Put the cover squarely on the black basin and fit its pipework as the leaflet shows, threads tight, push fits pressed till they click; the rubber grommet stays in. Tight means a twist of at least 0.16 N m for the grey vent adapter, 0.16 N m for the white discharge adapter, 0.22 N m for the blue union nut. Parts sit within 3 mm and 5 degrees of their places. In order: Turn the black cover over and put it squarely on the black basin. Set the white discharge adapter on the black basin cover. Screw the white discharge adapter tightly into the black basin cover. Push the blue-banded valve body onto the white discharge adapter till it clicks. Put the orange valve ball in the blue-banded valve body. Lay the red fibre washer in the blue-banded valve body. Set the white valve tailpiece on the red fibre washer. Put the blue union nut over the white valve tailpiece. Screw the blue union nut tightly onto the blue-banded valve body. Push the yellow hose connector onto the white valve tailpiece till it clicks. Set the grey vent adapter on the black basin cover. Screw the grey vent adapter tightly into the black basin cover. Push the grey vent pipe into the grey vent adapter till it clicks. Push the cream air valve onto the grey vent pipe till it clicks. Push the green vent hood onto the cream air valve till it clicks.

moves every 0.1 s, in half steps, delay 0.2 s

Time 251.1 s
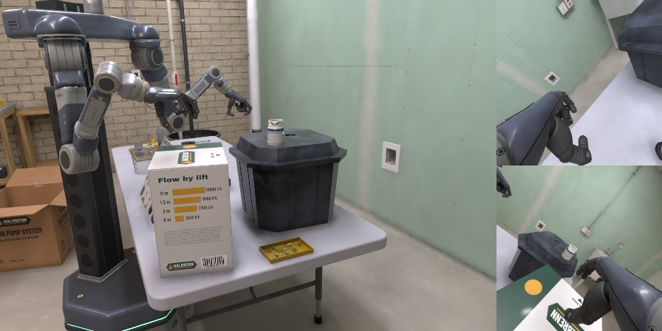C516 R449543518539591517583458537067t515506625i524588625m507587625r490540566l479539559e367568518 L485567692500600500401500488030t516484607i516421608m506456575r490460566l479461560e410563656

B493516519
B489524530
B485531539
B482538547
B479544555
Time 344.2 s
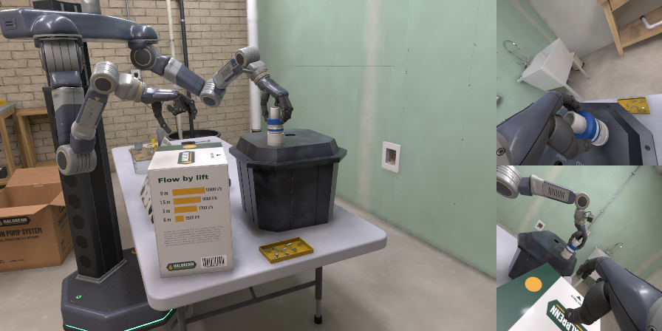C516 R447543517539591517583458537067t515506625i524588625m507587625r490540566l479539559e366568516 L521549558502600499419502558050t515486624i524422625m507421625r490457556l478459551e461533633

L500522504501530502500
L502524503501530502500
L501522502501520502500
hold
hold
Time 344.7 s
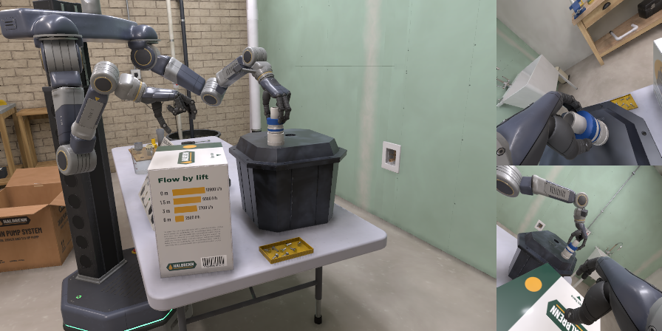C516 R447542517539591517583458537067t515506625i524588625m507587625r490540566l479539559e366568516 L521549558501600499438502579050t515486624i524422625m507421625r490457556l478459551e462531635

L501522502501510502500
L501522502501520502500
L501524502503524501500
L501522502503522501500
L501522502501514502500
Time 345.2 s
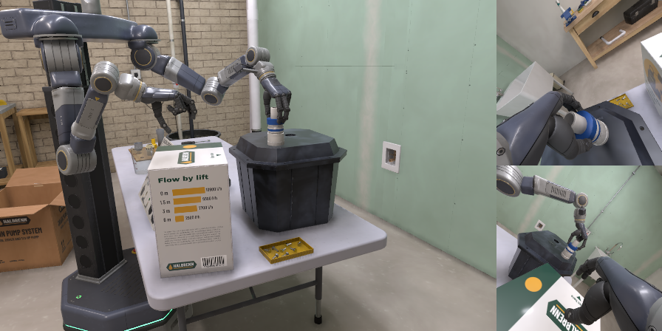C516 R447542517539591517583458537067t515506625i524588625m507587625r490540566l479539559e366568516 L521549558501600499447501585050t515486624i524422625m507421625r490457556l478459551e462530634

hold
hold
hold
L501522502501510502500
L501522502501520502500
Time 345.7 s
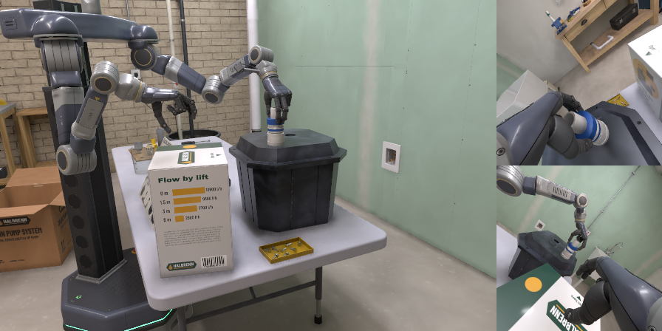C516 R447542517539591517583458537067t515506625i524588625m507587625r490540566l479539559e366568516 L521549558501600499456501590050t515486624i524422625m507421625r490457556l478459551e463530634

L501522502501524502500
L501522502501522502500
L499522503501514502500
hold
hold
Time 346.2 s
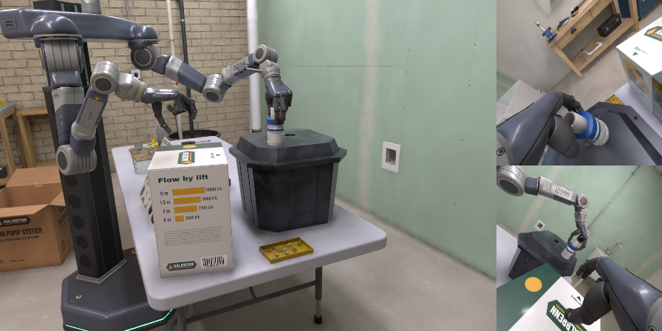C516 R447542517539591517583458537067t515506625i524588625m507587625r490540566l479539559e366568516 L521549558501600499470501595050t516487624i524422625m507421625r490457556l478459551e464528633

L499522503501510502500
L501522502503520501500
L501522502503524501500
L498522501501522502500t504447478
L498522501501514502500
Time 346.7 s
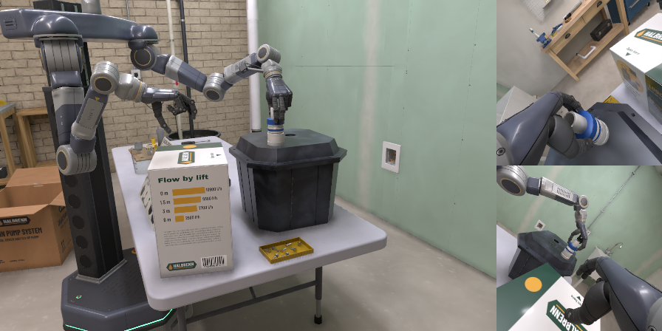C516 R447542517539591517583458537067t515506625i524588625m507587625r490540566l479539559e366568516 L521549558501600499479501598050t517487624i524422625m506422625r490457556l478459551e465526632

hold
L497522502501504502500
hold
hold
L498522501501510502500
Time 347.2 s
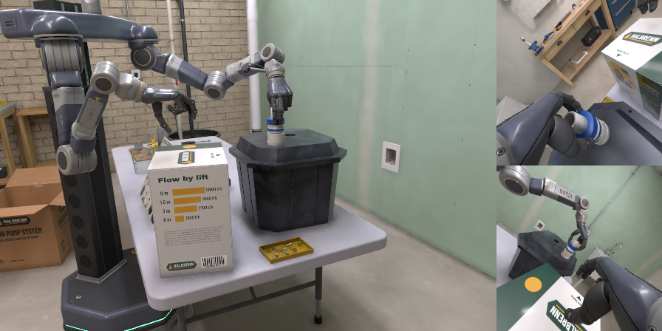C516 R447542517539591517583458537067t515506625i524588625m507587625r490540566l479539559e366568516 L521549558501600499489501599049t520486624i523422625m506422625r490457556l478459551e466525630

L498522501501520502500
L497522502501524502500
L497522502501524502500
L497522502501516502500
hold
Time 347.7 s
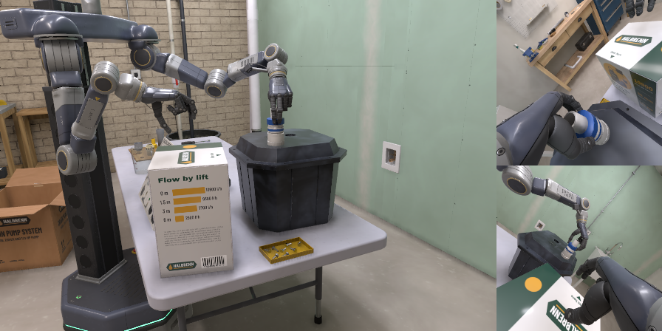C516 R447542517539591517583458537067t515506625i524588625m507587625r490540566l479539559e366568516 L521549558500600499499501600049t522486624i523422625m506422625r490457556l478459551e467522628

hold
L496522500503510501500
L494522502503518501500
L495522503501520502500
L495522503501518502500
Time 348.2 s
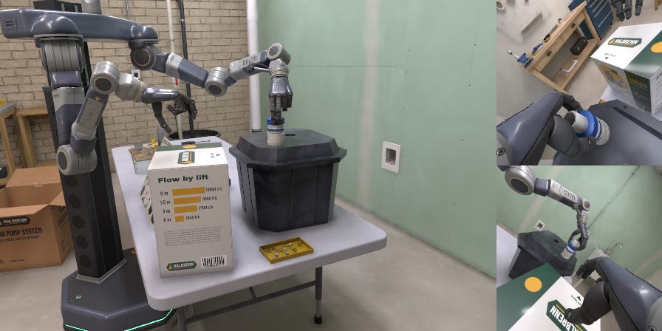C516 R447542517539591517583458537067t515506625i524588625m507587625r490540566l479539559e366568516 L521549558501600499507501600049t524486624i523421625m506423625r490457556l478459551e467521627

L494522502501512502500
hold
hold
L495522503501510502500
L495522503501516502500
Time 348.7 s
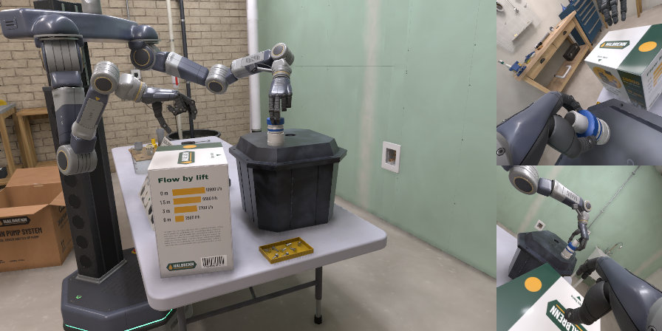C516 R447543517539591517583458537067t515506625i524588625m507587625r490540566l479539559e366568516 L521549558500600499517501598049t525486624i522421625m505423625r490457556l478459551e468518624

L495522503501516502500
L494522502503516501500
hold
L493522504501506502500
hold
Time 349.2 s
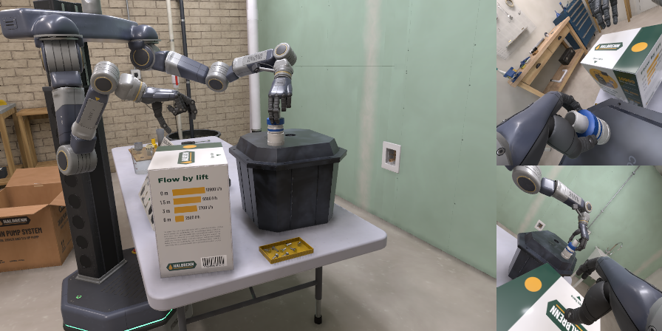C516 R447543517539591517583458537067t515506625i524588625m507587625r490540566l479539559e366568516 L522549558501600499526501597048t527486624i522421625m505424624r490457556l478459551e469515622

hold
L493522504501492502500e498516515
L493520504501480502500t497459488i500521496m500518495
L493510504501486502500t498485498i500507499m500506498
L495498503t502501500i499499500m500500499
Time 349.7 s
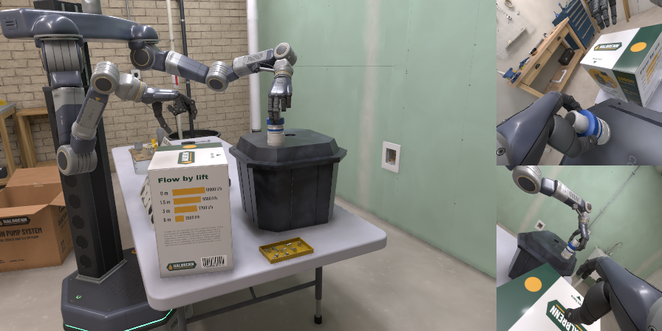C516 R447543516539591517583458537067t515506625i524588625m507587625r490540566l479539559e366568516 L522549558501600499524501597048t527486624i522421625m505424624r490457556l478459551e469516623

Lt503502500i499498500m500499500
L496498500t503503499i499498500m500498500
L495496503500500500500t502503499i500496500m500497500
Lt495510500i501489500m501489500r500501502l500500503
Lt491507501i501492500m502488500r500502506l500501503
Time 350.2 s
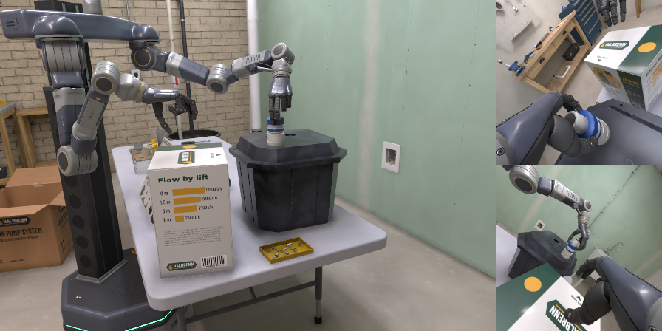C516 R448543516539591517583458537067t515506625i524588625m507587625r490540566l479539559e366568516 L521549558500600499518501598054t527489624i522418625m505421625r490457556l478459551e468518625

Lt491503501i501497500m501493500r500500505l501502506
L497492499t493499500i501502500m501500500r500501503
L497464499r500500502l500500503
L498434501r500500502l500500502
L497410502r500500502l500500502
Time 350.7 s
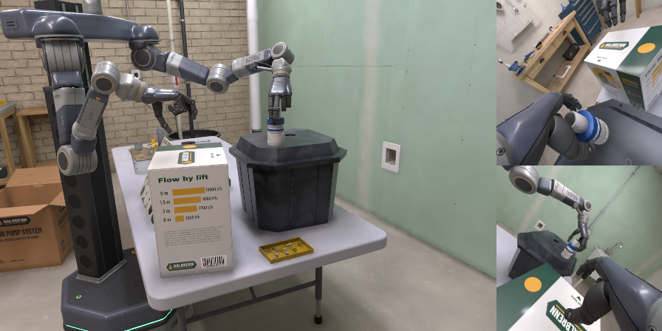C516 R448543517539591517583458537067t515506625i524588625m507587625r490540566l479539559e366568516 L521548558500600499517501598071t518496624i523411625m506409625r490459562l479461557e468517626

L495404510500494500500r500500502
L493416530500482500500
L492442550500472500500t499495500i500504500m500505500r500501502e502496551
L490478563500466500500t499490500m500504500r500501501
L488506567501464502500t499498500i500501500m500501500
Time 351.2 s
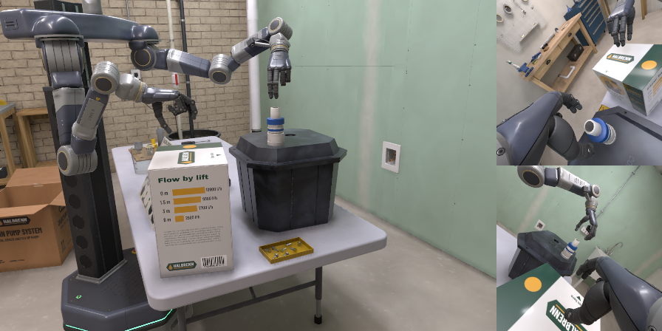C516 R448543516539591517583458537067t515506625i524588625m507587625r490540566l479539559e366568516 L520526561500600499511501599069t516495624i524412625m507411625r490459565l478461559e471508627

L488516567501464502500t500500501i500501500m500501500
L489516564500464500500t500502500
L489516564500464500500
L488514567500464500500
L488514567500464500500e468530551
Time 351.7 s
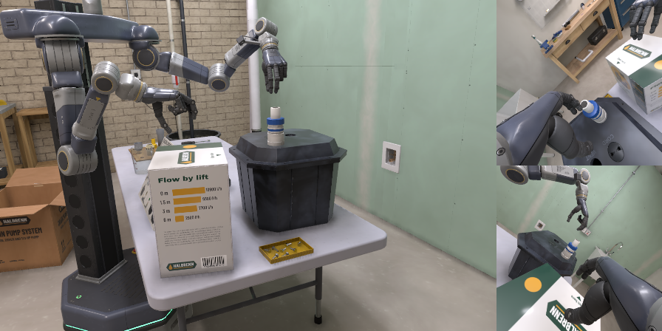C516 R448543517539591517583458537067t515506625i524588625m507587625r490540566l479539559e366568516 L518526579500600499477501597061t515491624i524415625m506415625r490460566l479461559e466518645

L490516566500462500500
L489516564501464502500
L489516564501464502500
L489516564500464500500
L487516565502464499500
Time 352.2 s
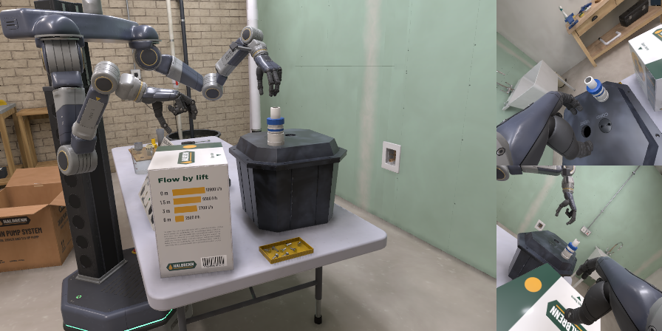C516 R448543517539591517583458537067t515506625i524588625m507587625r490540566l479539559e366568516 L515531598500600499445501583060t515491624i524415625m506415625r490460566l479461559e457528658

L487514565503464501500
L489514564501464502500
L489516564500464500500
L489516564500462500500e465520523
L489514564500462500500
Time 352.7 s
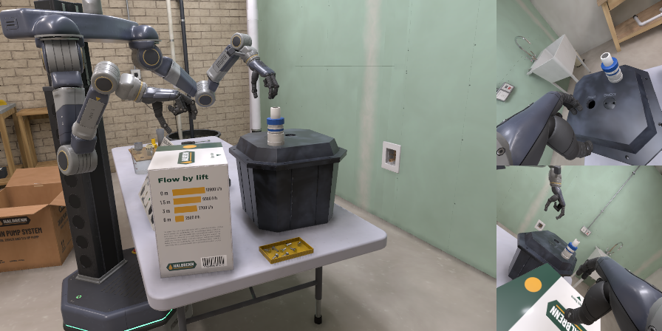C516 R448543517539591517583458537067t515506625i524588625m507587625r490540566l479539559e366568516 L512535616500600499419500559060t515491624i524415625m506415625r490460566l479461559e447536666

L489514564502464499500
L490514563501464502500
L490514563501464502500
L489514564502464499500
L488514562500464500500
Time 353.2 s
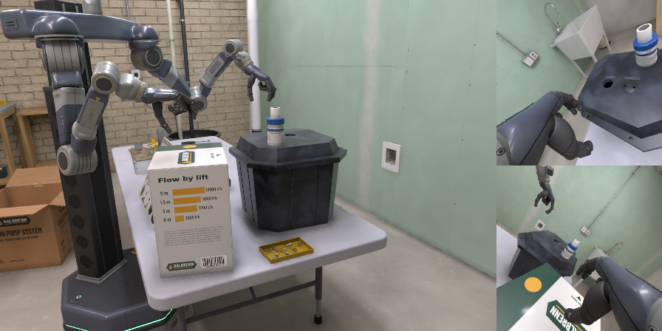C516 R448543517539591517583458537067t515506625i524588625m507587625r490540566l479539559e366568516 L510540634500600499403500526060t515491624i524415625m506415625r490460566l479461559e437542670

L488514562501464502500
L489514561503462501500e477508508
L489514561502462499500
L489514561500464500500
L488514562500464500500
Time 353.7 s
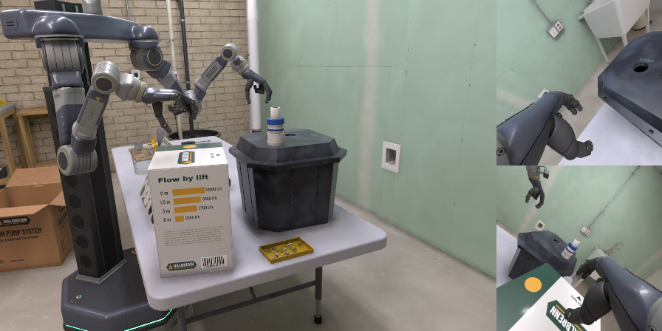C516 R448543517539591517583458537067t515506625i524588625m507587625r490540566l479539559e366568516 L507544652500600500400500491060t515491624i524415625m506415625r490460566l479461559e429546671

L489514564500464500500
L489514561500464500500
L489514561501462502500
L488514562501462502500
L489516561502464499500e489502505
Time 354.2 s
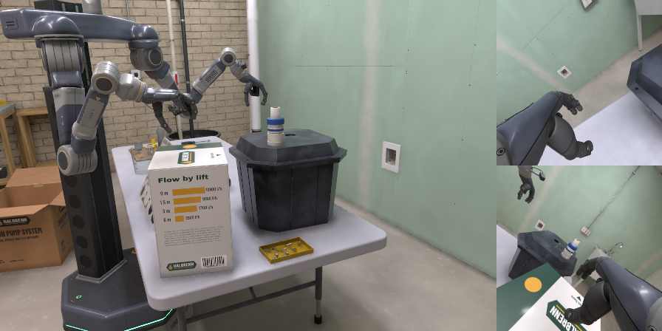C516 R448543517539591517583458537067t515506625i524588625m507587625r490540566l479539559e366568516 L505548669500600499410500457060t515491624i524415625m506415625r490460566l479461559e424549671

L490520559502464499500
L489526554500464500500
L490538544500464500500
L494550535502462499500
L496562527502462499500
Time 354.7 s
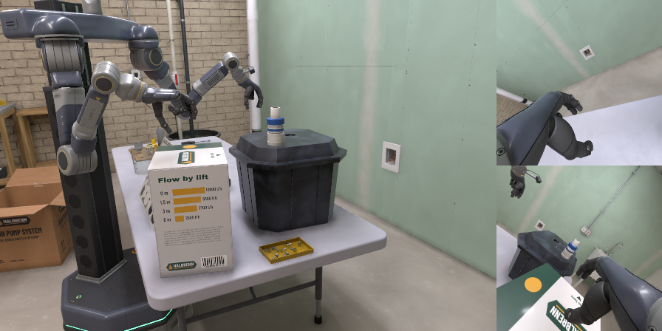C516 R448543517539591517583458537067t515506625i524588625m507587625r490540566l479539559e366568516 L502554686500600499431499428060t515491624i524415625m506415625r490460566l479461559e422550671

L496572519500464500500
L496578509501468502500e492516479
L498574504501472502500
L498554501502480499500
L497532499502488499500
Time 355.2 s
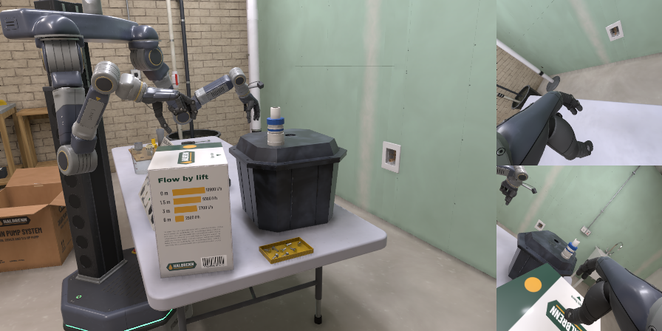C516 R448543517539591517583458537067t515506625i524588625m507587625r490540566l479539559e366568516 L501573693500600500460499409060t515491624i524415625m506415625r490460566l479461559e419555665

L497512499500494500500
hold
hold
hold
hold
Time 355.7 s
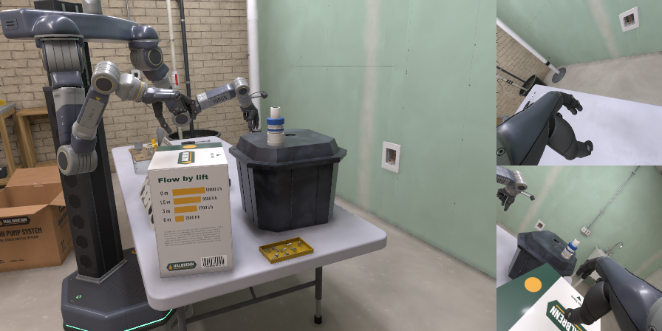C516 R448543517539591517583458537067t515506625i524588625m507587625r490540566l479539559e366568516 L501581693499600500470500405060t515491624i524415625m506415625r490460566l479461559e419557663

hold
L498498497
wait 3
B499503502
B496508507
B493516513
